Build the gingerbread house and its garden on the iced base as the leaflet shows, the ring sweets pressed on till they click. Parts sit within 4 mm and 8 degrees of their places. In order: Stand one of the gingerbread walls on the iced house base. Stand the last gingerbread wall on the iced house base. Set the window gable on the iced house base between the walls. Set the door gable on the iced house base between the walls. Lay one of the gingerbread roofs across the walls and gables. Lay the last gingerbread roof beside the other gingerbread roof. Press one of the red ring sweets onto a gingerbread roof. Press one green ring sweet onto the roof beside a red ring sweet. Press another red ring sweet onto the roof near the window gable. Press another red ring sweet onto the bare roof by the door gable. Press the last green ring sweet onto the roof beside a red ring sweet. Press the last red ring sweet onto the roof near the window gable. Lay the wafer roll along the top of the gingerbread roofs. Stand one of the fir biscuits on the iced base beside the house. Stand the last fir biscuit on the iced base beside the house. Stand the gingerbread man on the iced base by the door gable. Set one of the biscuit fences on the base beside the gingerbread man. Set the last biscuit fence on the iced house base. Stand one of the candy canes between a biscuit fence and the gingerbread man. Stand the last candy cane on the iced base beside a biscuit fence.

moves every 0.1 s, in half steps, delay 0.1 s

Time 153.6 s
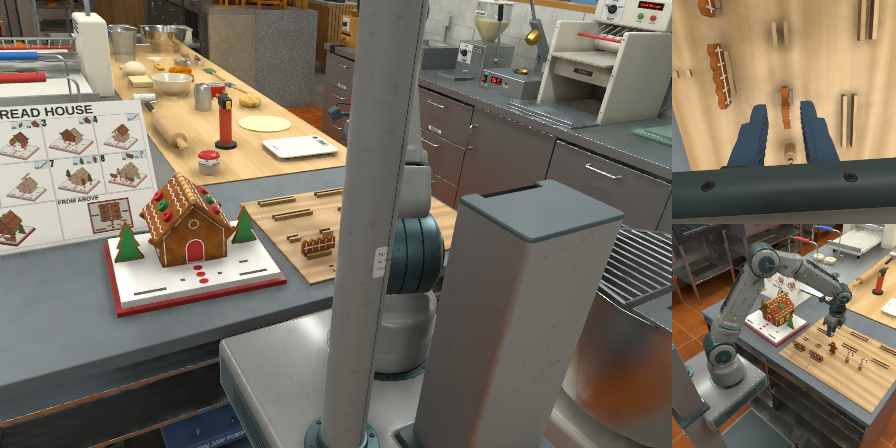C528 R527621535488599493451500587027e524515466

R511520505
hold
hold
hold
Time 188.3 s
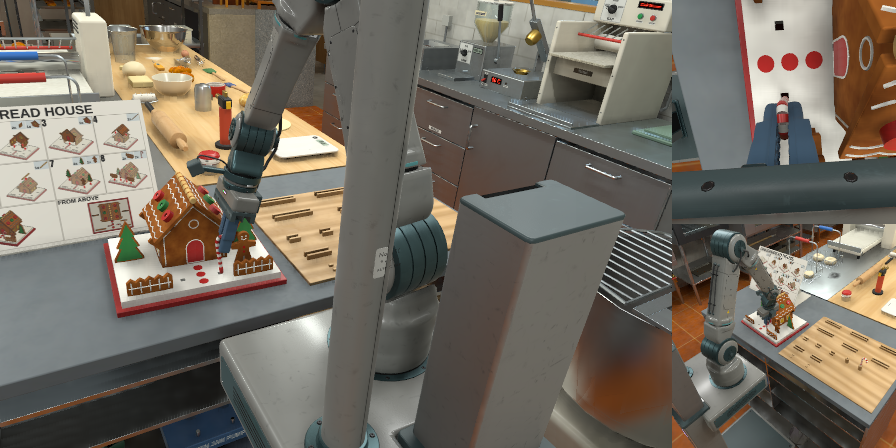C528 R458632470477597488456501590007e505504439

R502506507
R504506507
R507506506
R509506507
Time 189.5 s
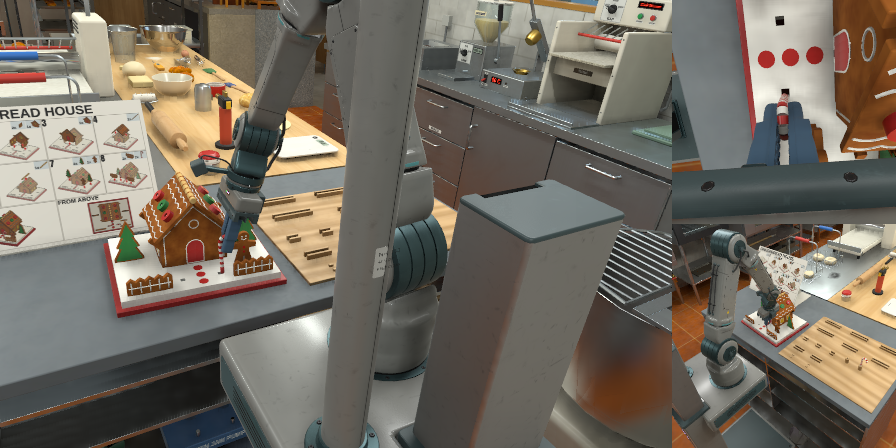C528 R459632470477597489456499590007e506503438

hold
R496506493
R496506493
R495506495
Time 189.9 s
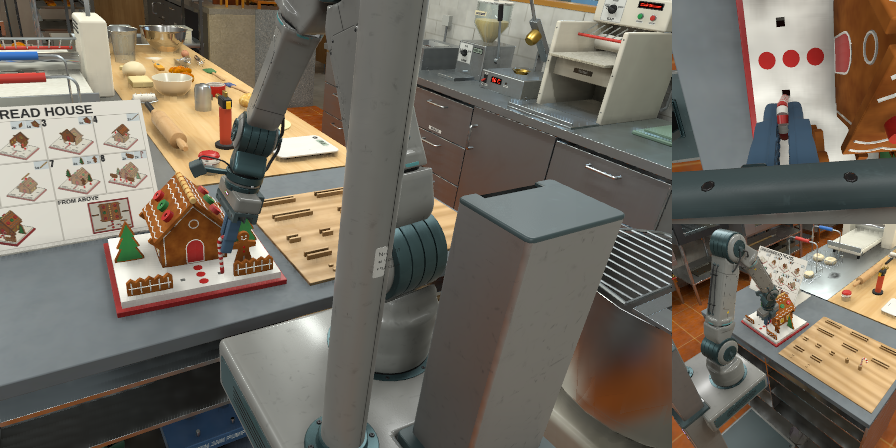C528 R459632470477597490456499590007e506503438

R495506495
R495506495
hold
R497506497
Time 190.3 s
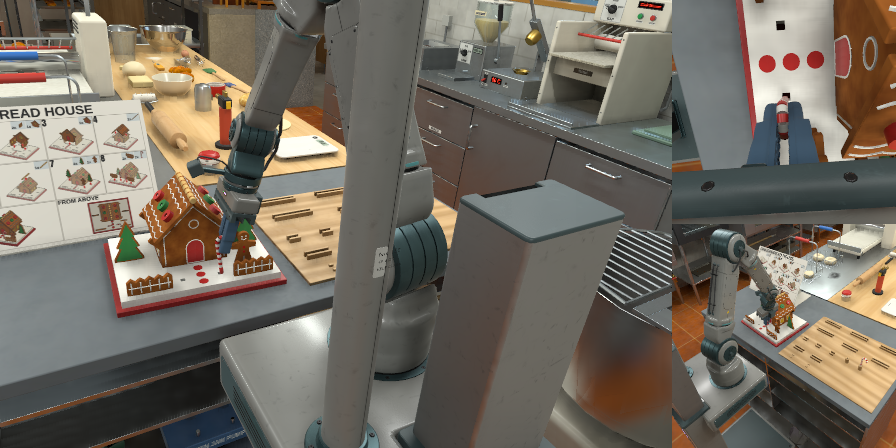C528 R458632469477597489456499590007e506503438

hold
hold
R501506498
hold
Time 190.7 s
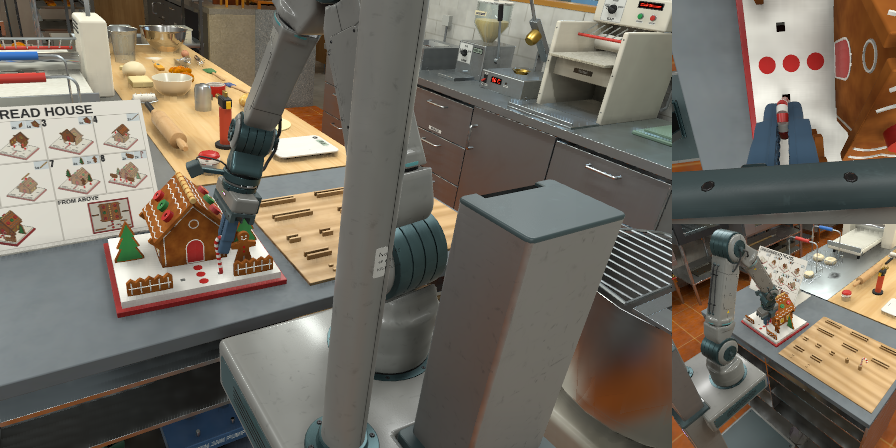C528 R458632469477597489456500590007e506503438

hold
R500506500
R499506502
R499506504
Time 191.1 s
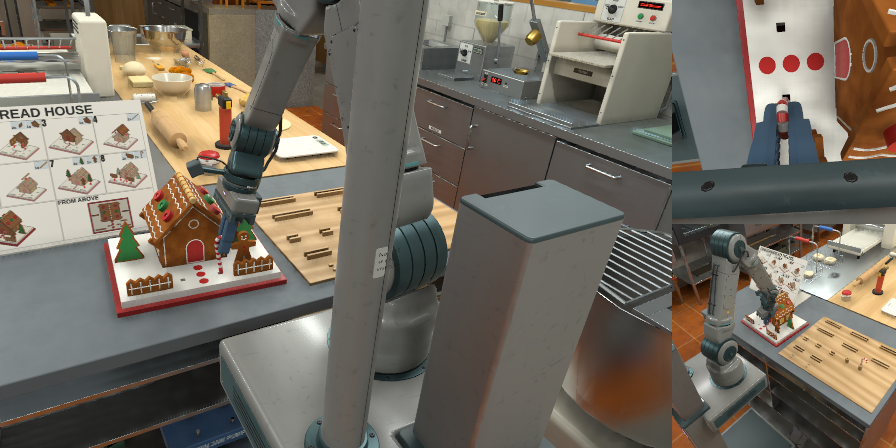C528 R458632470477597489456500590007e506503439

R498504506
R498506506
R500506508
R502506509
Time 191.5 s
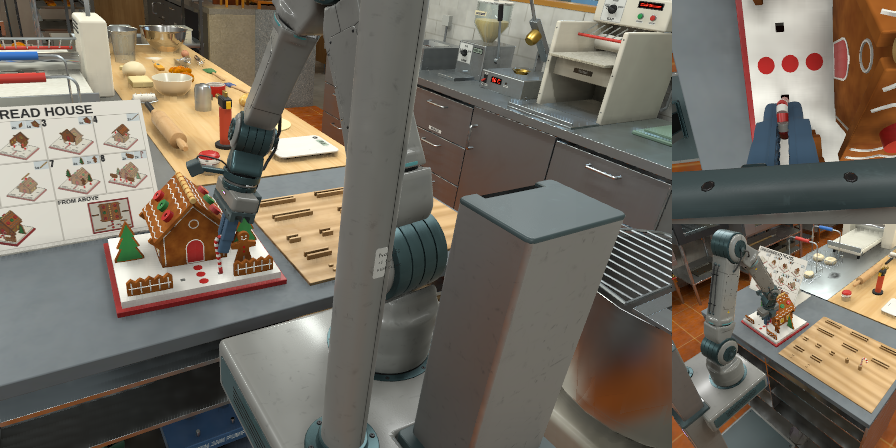C528 R458632470477597488456501590007e505504439

R502506509
R502506509
R504506509
R506506508
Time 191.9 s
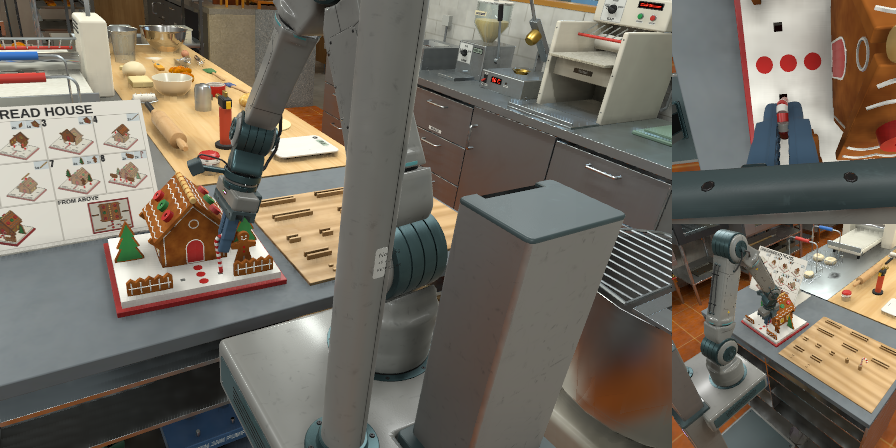C528 R458632471477596487455501589007e506504440

R508506508
R508506508
R506506508
R506506508
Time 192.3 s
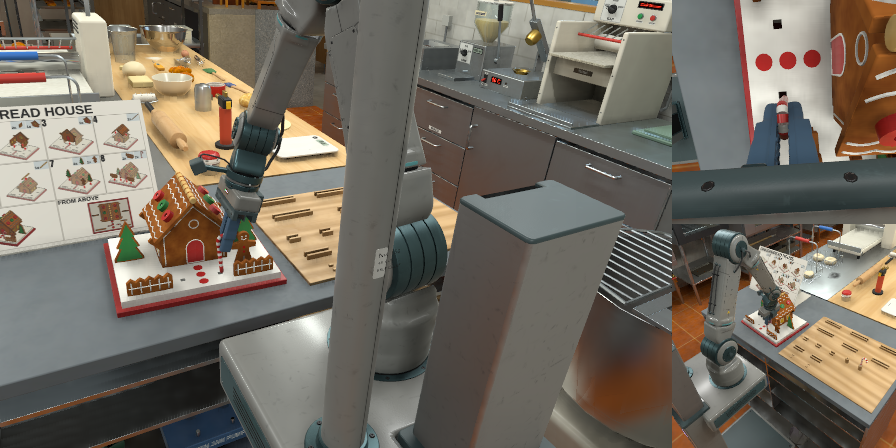C528 R459632471476596487455501589007e506504440

R507506506
R506506502
R503506497
R502506494
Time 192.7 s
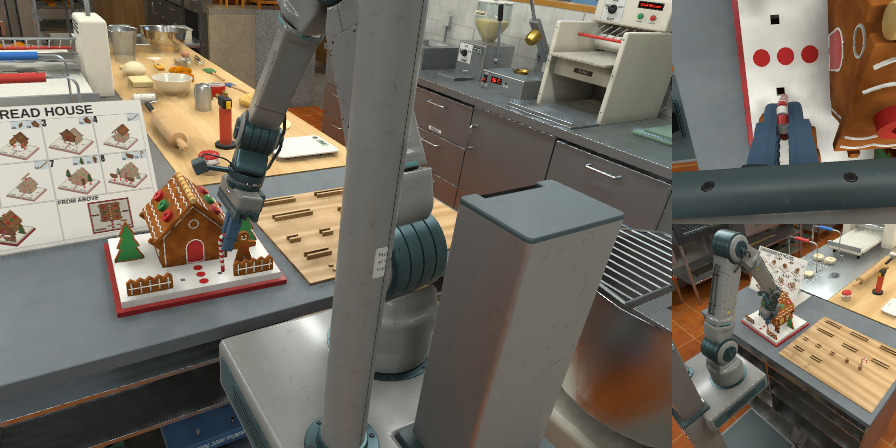C528 R459632472476596488456500590007e506503439

R504506493
R503506490
R503506488
R503506490
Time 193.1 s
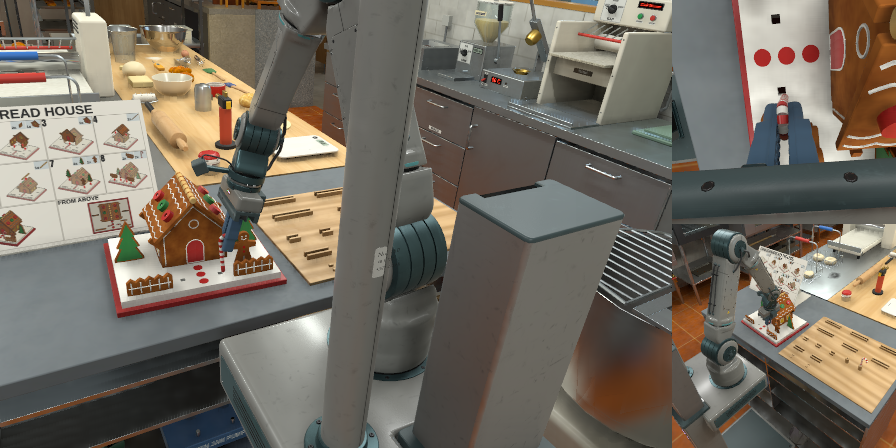C528 R459632471476597489456499590007e507503439

R501506490
hold
hold
hold
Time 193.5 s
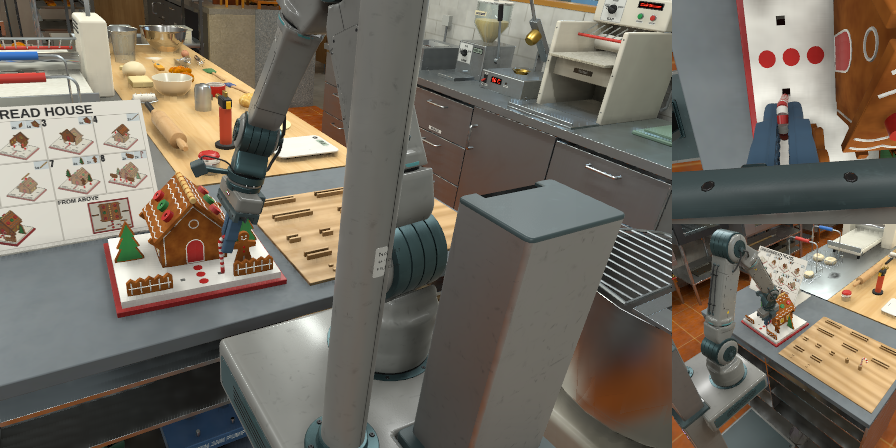C528 R459632470477597489456499590007e507503438

R500506494
R498506493
hold
R497508495
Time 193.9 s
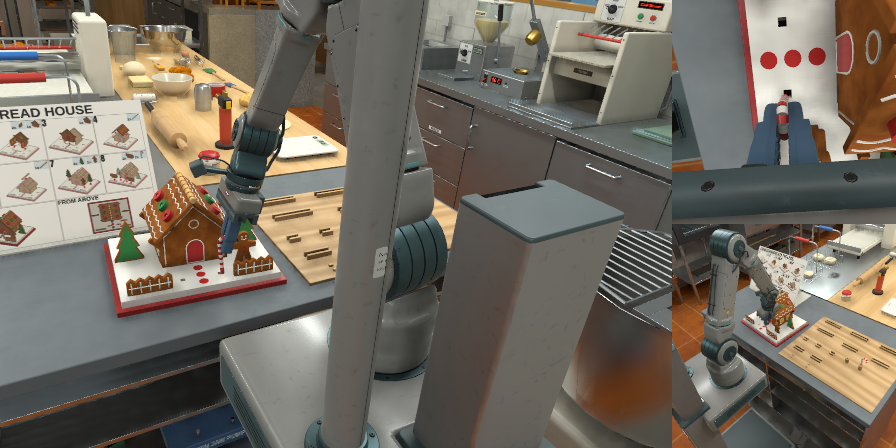C528 R459632469477597489456499590007e506503438

R495506496
hold
hold
R499506498
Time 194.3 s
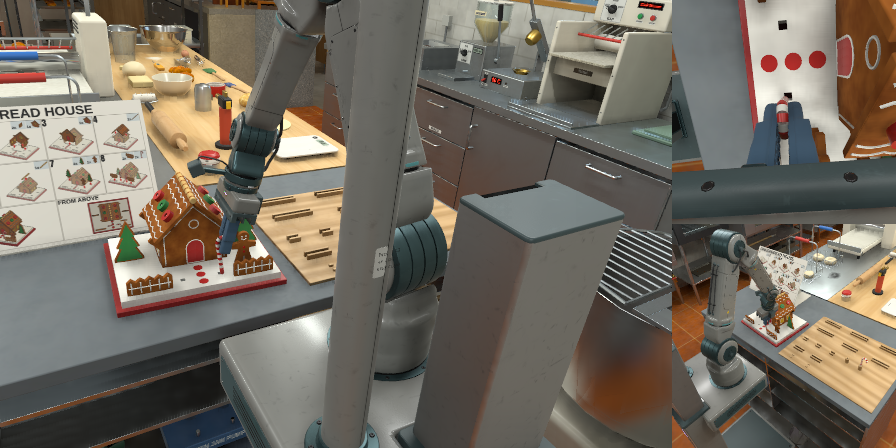C528 R459632469477597489456500590007e506503438

R496506499
R496506501
R496506501
R493506502
R493506504
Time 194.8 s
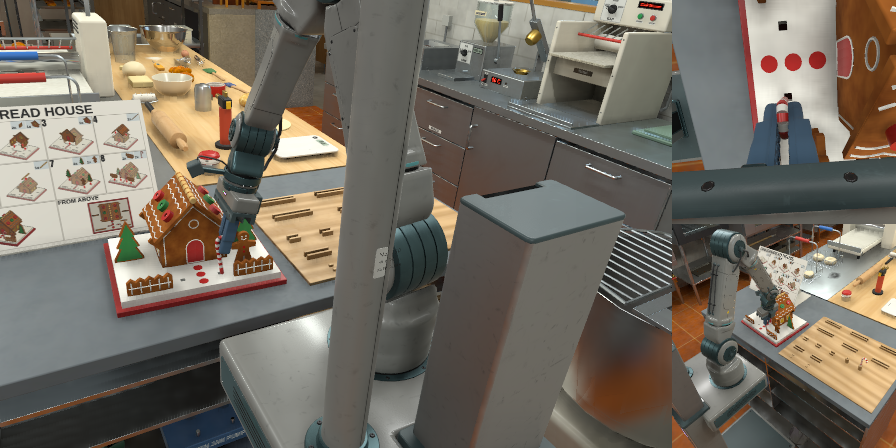C528 R458632469477597488456501590007e506503438

R495504505
R495504505
R499502502
R502502501
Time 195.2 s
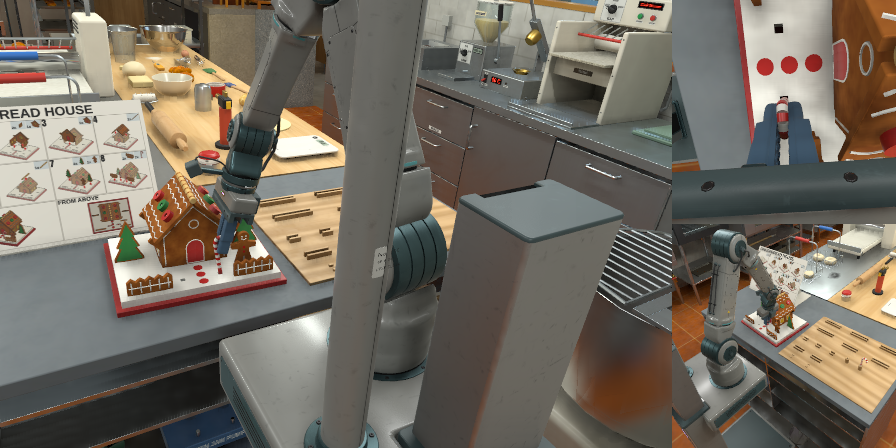C528 R457633470477597488456501590007e505504439

R502504501
R502506501
R502506501
R502506501
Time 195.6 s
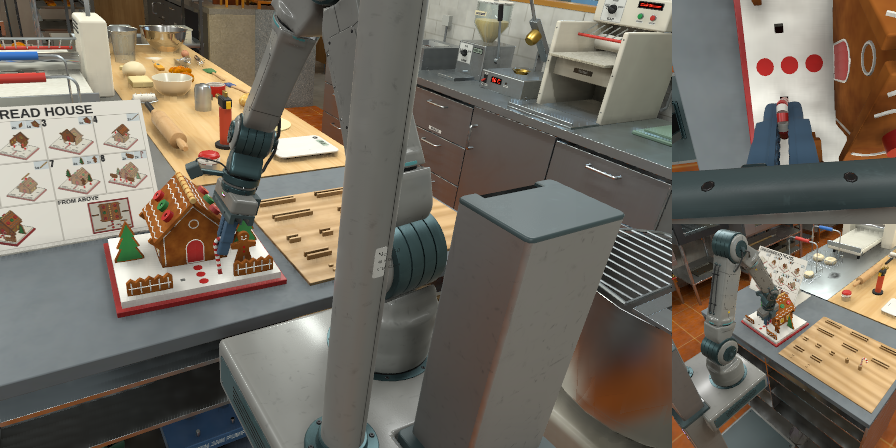C528 R457633470477597488456500590007e505504440

R500506500498500499500
R500506500
R500506500
R500506500
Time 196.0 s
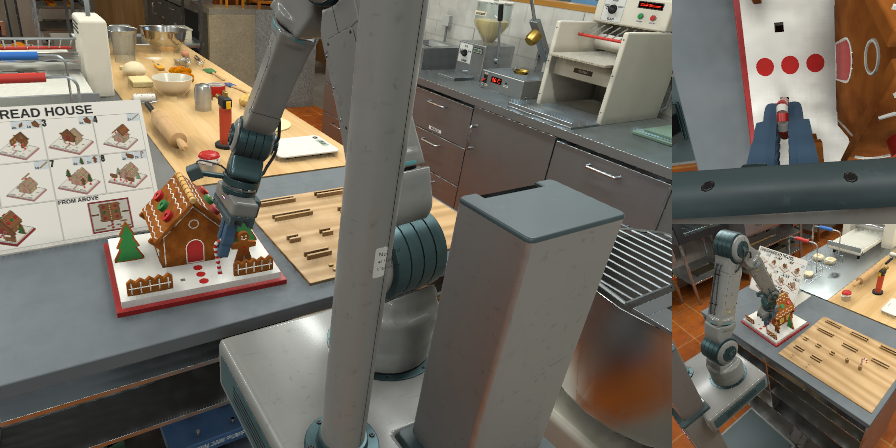C528 R457635470477596487456501590007e504505441

R500506500
R500506500
R500506500500500500500
hold
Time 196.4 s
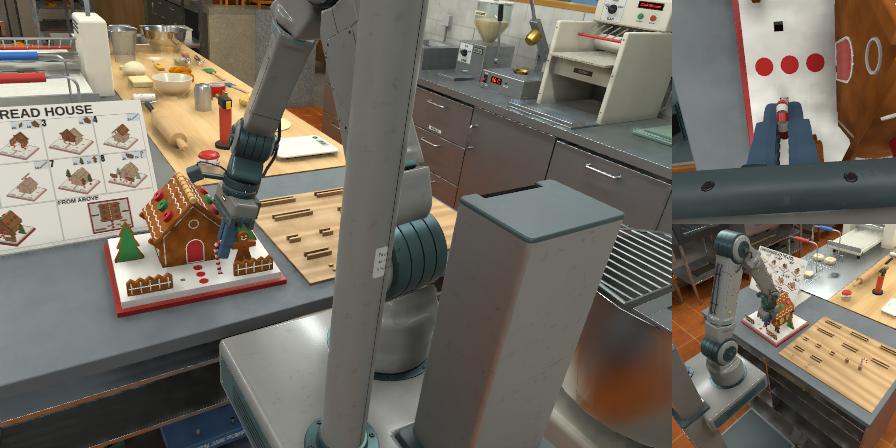C528 R457635470477596487456501590007e504505442

R501506498
R501506498498500499500
R499506498
R499508498498500499500
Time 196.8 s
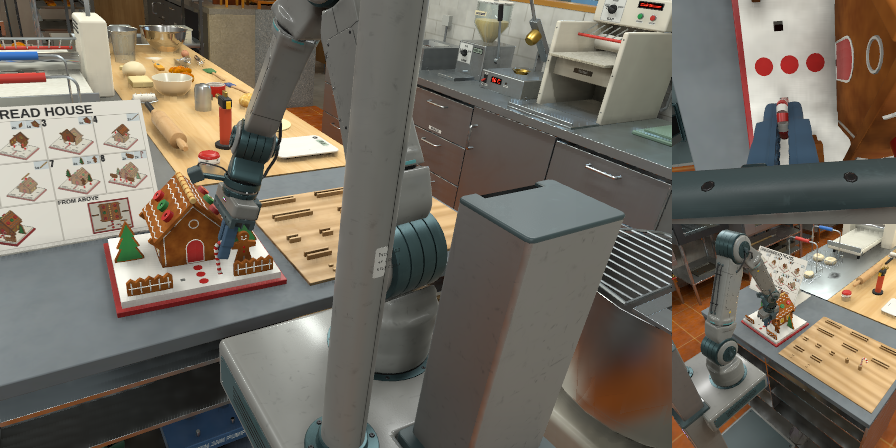C528 R458635470476596487456501590007e504505443

R499506498
R499506498499500502500
R500500500500500500500
hold
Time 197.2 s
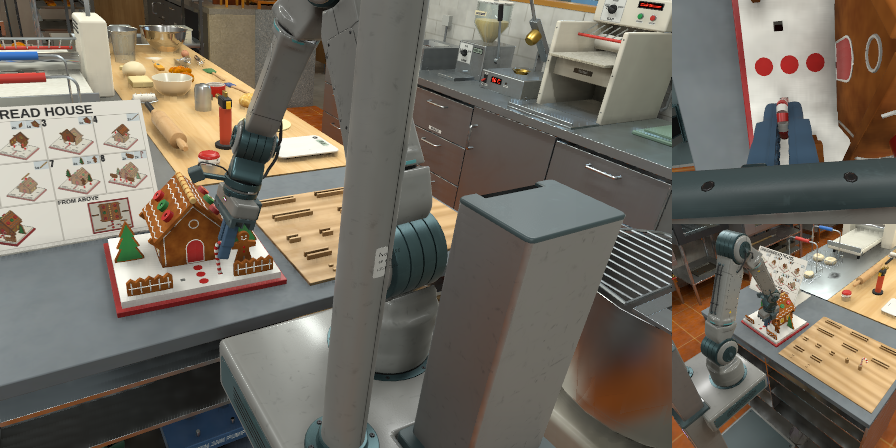C528 R458635470475596487456501590007e505505443

hold
hold
hold
R500500500500500500514
hold
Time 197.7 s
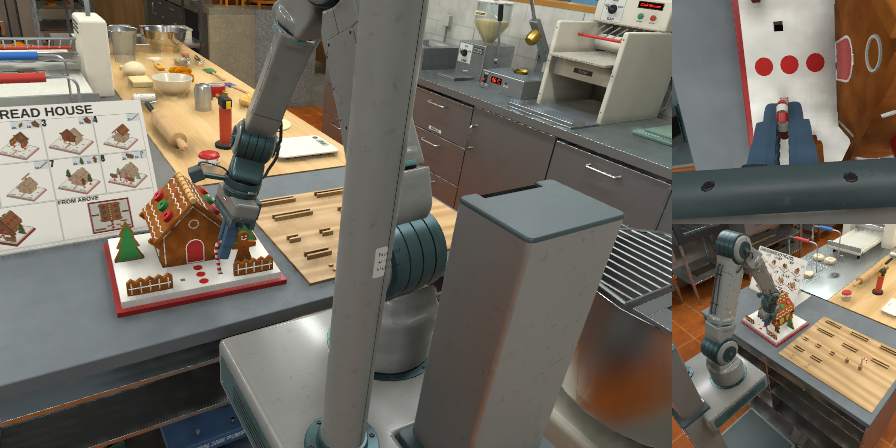C528 R458635470476596487456501590007e505505443

hold
hold
R500492500
R500468500
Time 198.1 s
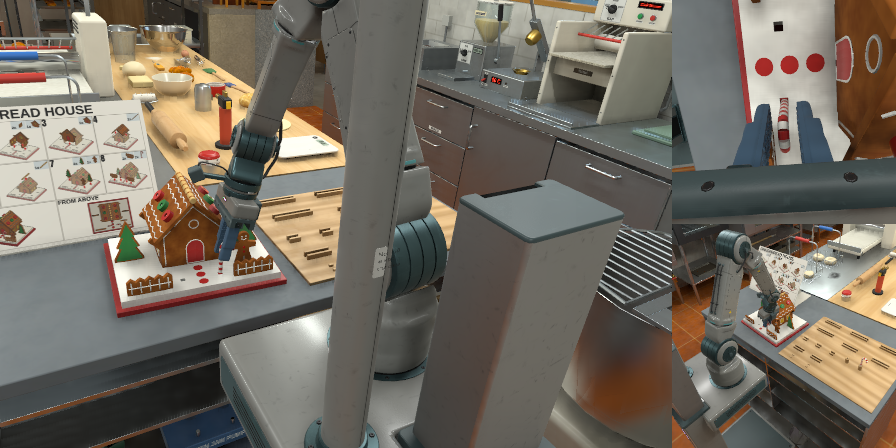C528 R458635470476596487456501590021e505505442

R505440505
R520420516501500496500
R540420534504500495500
R564440553505498491500
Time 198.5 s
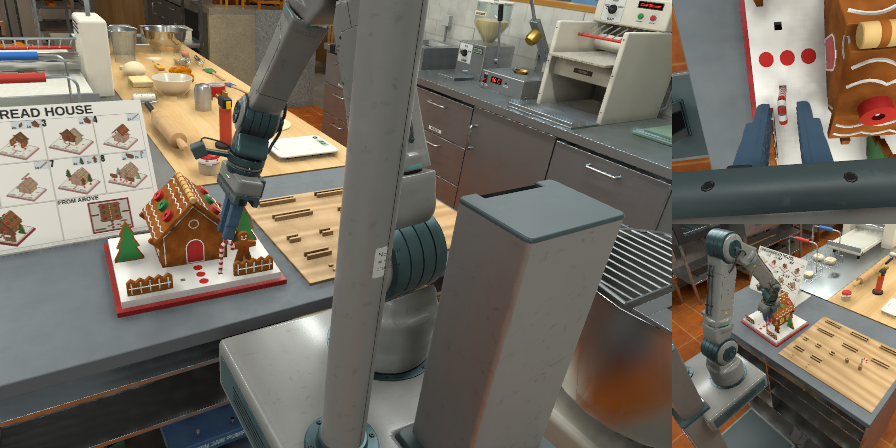C528 R462620474478597488456501590021e512500432

R581462566505498489506
R587478574508498488500
R589488577508498488500
R591494575508498488500
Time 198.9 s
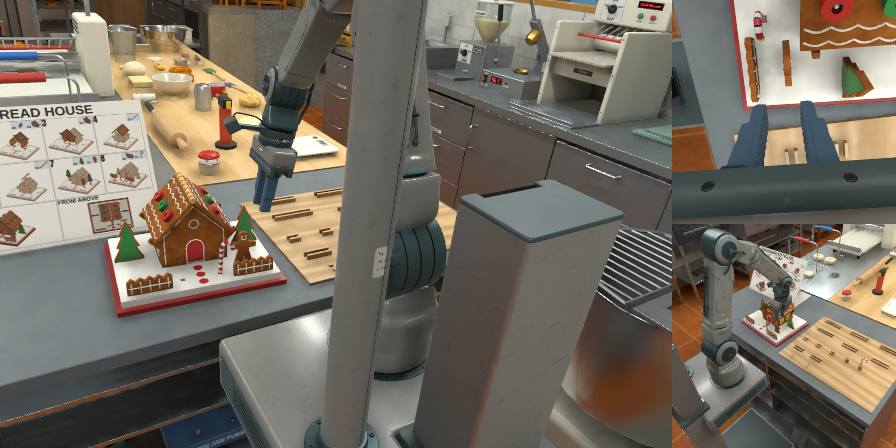C528 R480614488486599492455500589027e517499432

R592500578508498486500
R591504575508498486500
R589506575508498488500
R591506577508500488500
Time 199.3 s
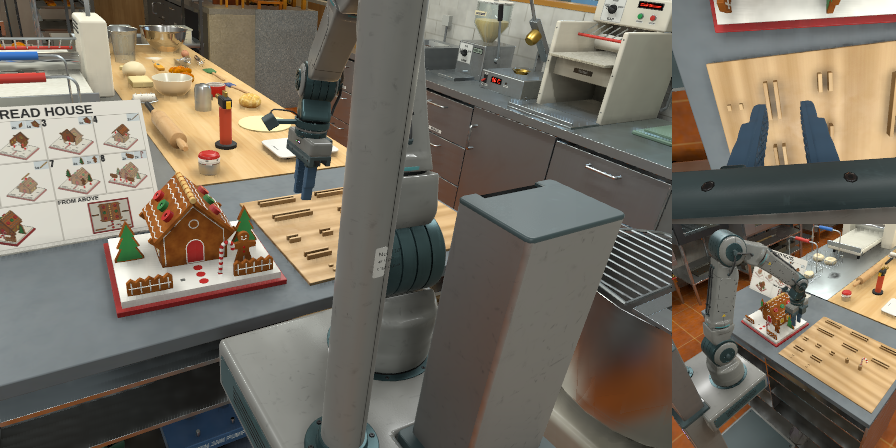C528 R499615504495600497453500588027e518501439

R591508577508500488500
R591510575508498486500
R591510575508498486500
R589510575508498488500e499522548
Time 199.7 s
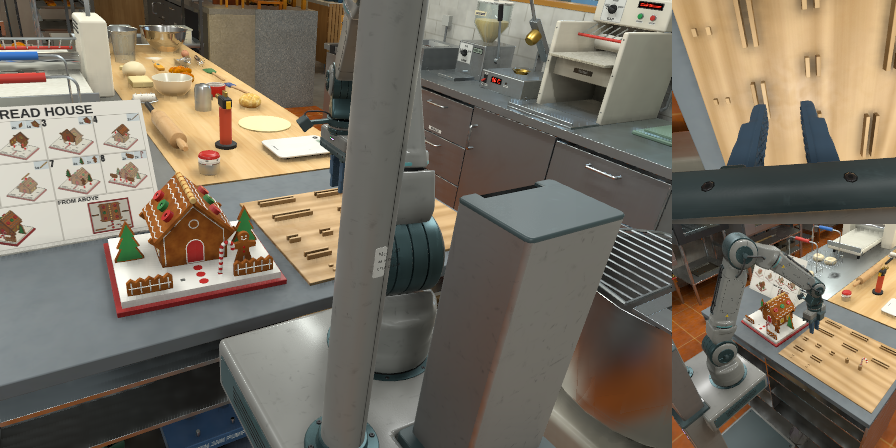C528 R518616520504600502452500588027e519505448

R589512575508498488500
R589514575508498486500
R589516575508498486500
R589516575508498488500
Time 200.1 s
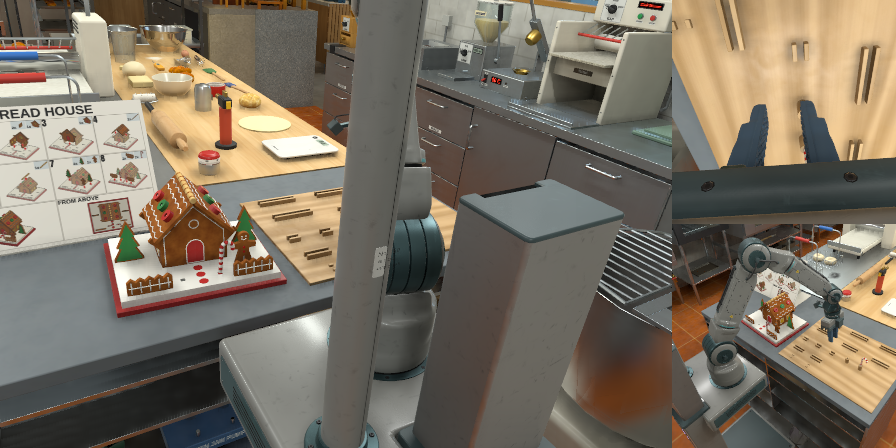C528 R537619535514599507451501587027e520511459

R587516574510498488500
R587516574507500490500
R577518565507500491500
R557518547
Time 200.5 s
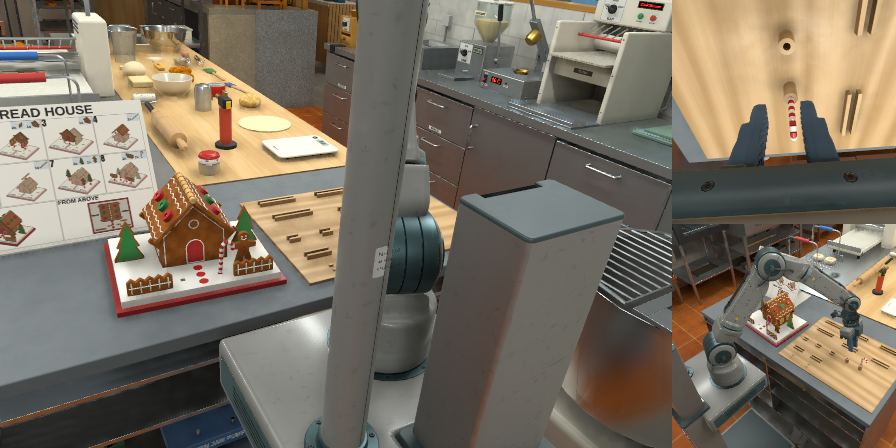C528 R556623550521597511451500587027e525519471

R534512528503500497500
R513504512
hold
R498500499
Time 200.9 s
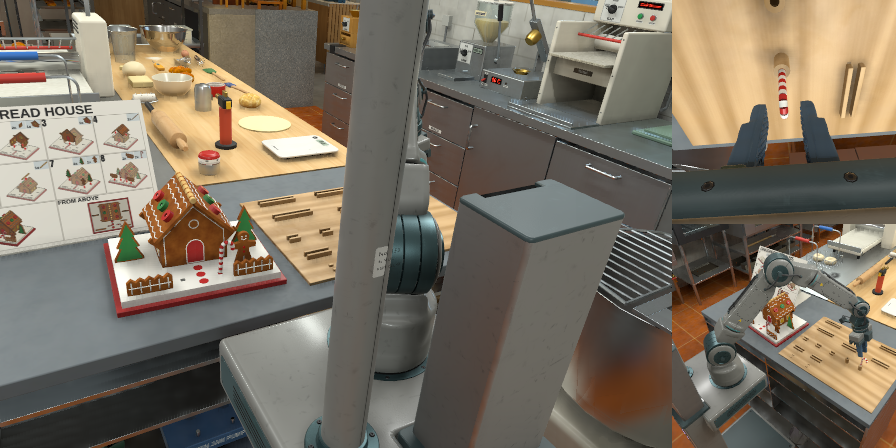C528 R560625554522597512451500587027e527522474

hold
R500506500
R504520501
R508536502
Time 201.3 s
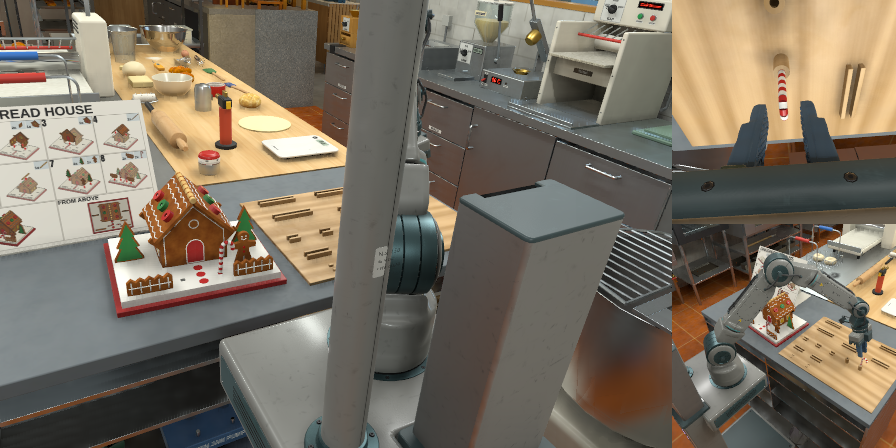C528 R560626554522597513451500587027e527522475

R509546505
R509544505
R509532505
R505520504
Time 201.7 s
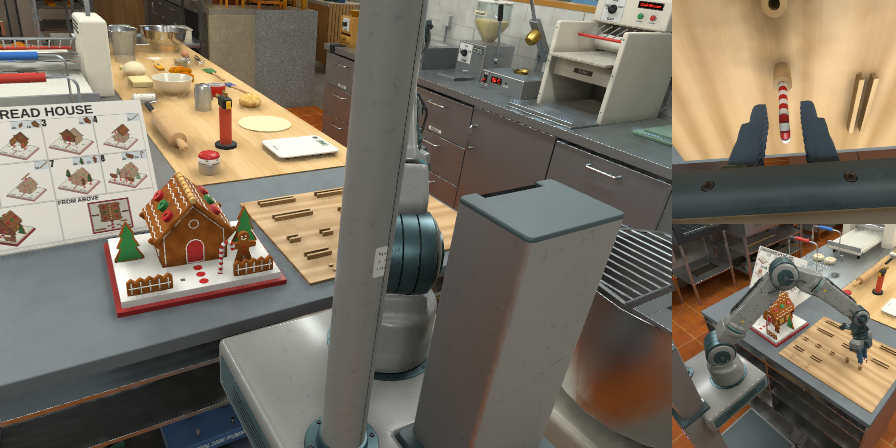C528 R562635555522597512451500587027e529527479

hold
hold
R501498498500500500474
hold
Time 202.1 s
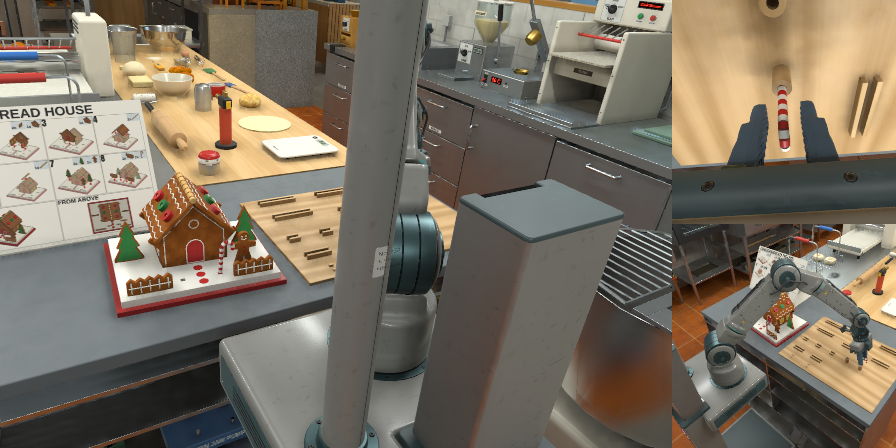C528 R562636555522597513451500587016e529527479

R500500500
hold
R500498500
R500480500e494492492
R500454500e493482481
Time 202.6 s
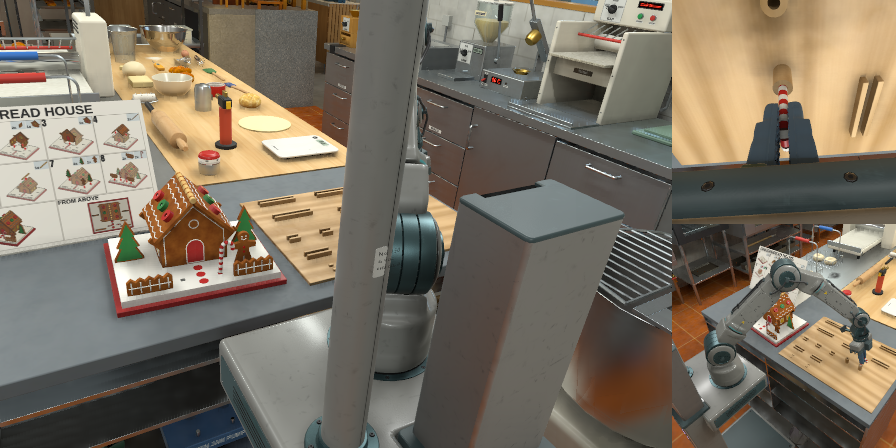C528 R562635555522597512450500587007e528527479

R490436493e492468471
R476434481e488460461
R453440462e475454449
R431450443
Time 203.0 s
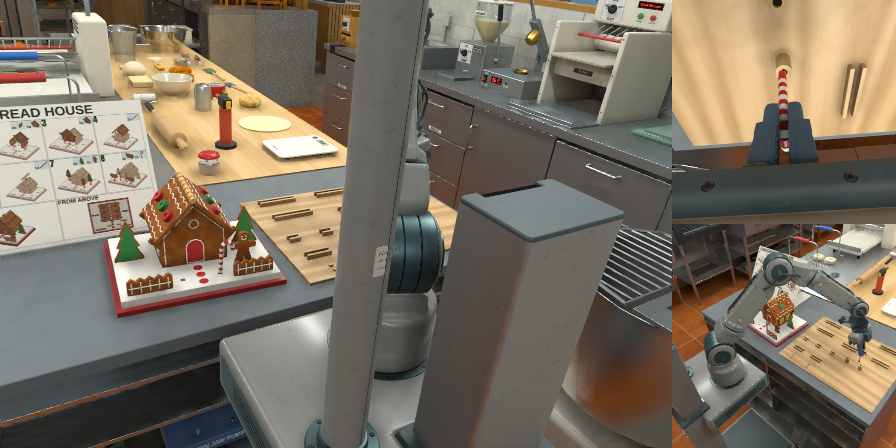C528 R558622551522597513451500587007e525519471

R417460431
R414468430
R414474430498502499500
R412476430
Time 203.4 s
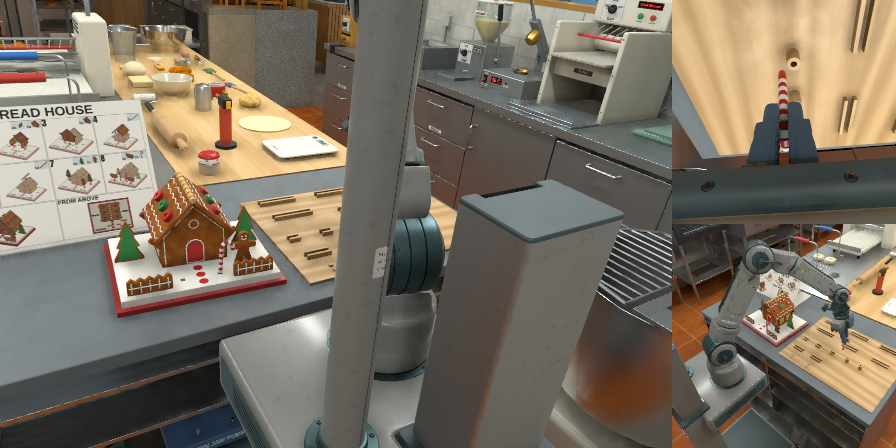C528 R540614537522597513451500587007e518509456

R412478428500502500500
R412480428500502500500
R412482428
R412484428498502499500
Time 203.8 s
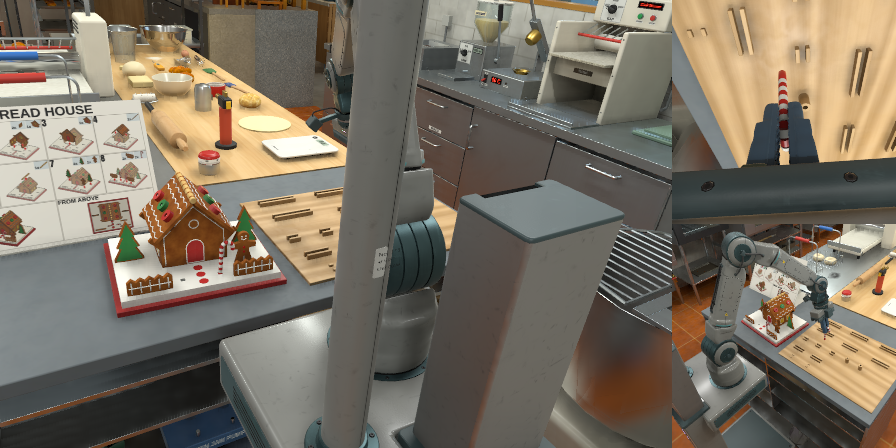C528 R521610522523596513452499588007e514503442

R412486428
R412488428
R412490430500502500500
R412490430
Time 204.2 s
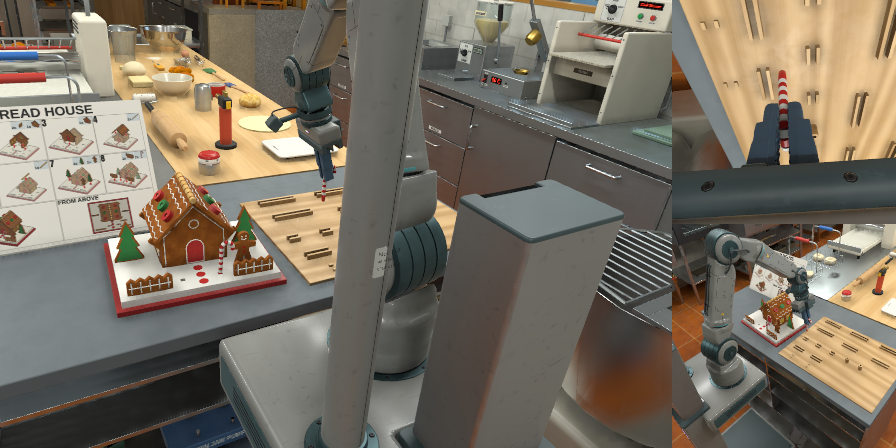C528 R502607507524596513453500588007e513500432

R410492427
R411494425498502499500
R410498427
R410502429
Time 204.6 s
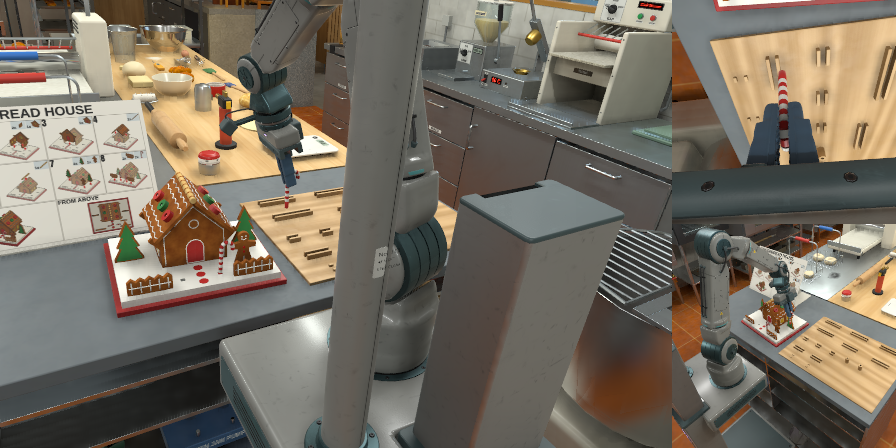C528 R483606492524596513454500589007e511499426

R412506428
R412508428500502500500e466504486
R412514428
R412520428
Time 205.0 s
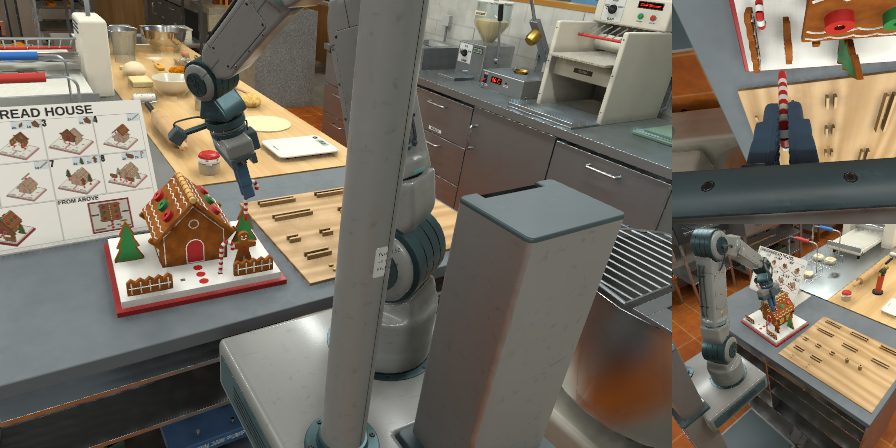C528 R464608477525596513455500589007e505499423

R415532433
R420544436498502499500
R431562443
R446576456
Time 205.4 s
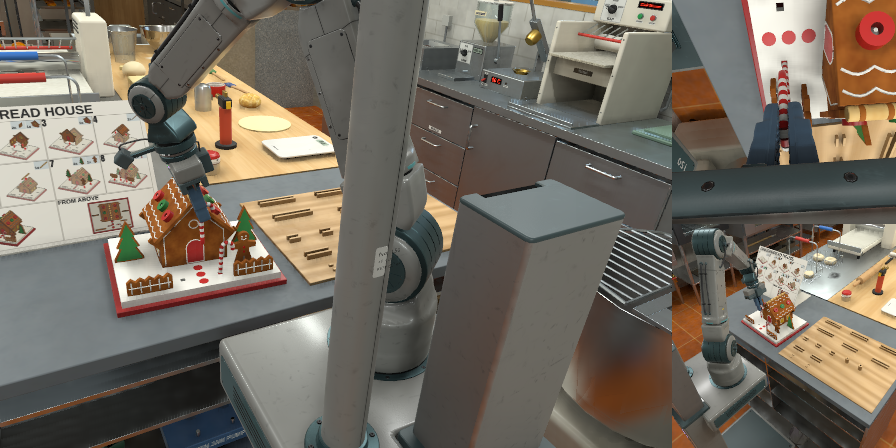C528 R448617463526596512456500590007e492504424

R468572472
R486556490
R497532497
hold
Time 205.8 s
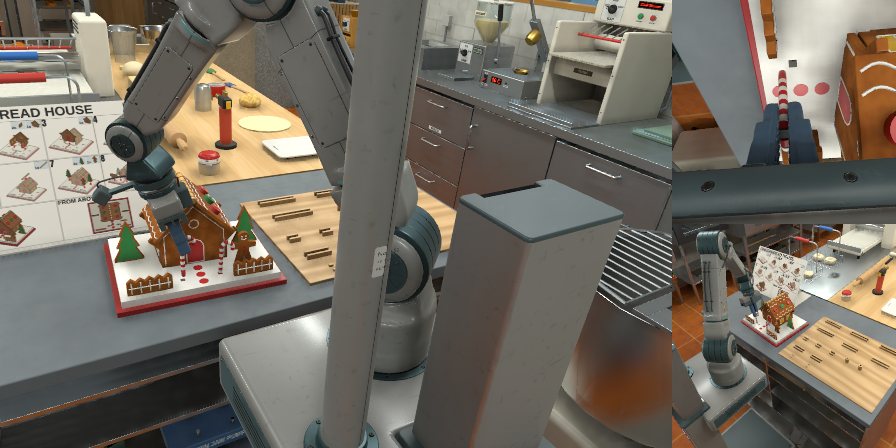C528 R443629460525596512456500590007e483509426

hold
R502500501
hold
R499500504
R498502508500502500500
